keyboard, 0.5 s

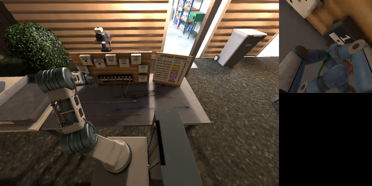R -405 612 690, -5 70 71, 100 0 7, 2, tips 0 -9 157, 21 0 157, 0 12 157, 24 0 99. Base. Head -90 48. Camera 726, 0 74 67, 100 0 0

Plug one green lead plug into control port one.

> d5 f13 w16 k1 e2 x2
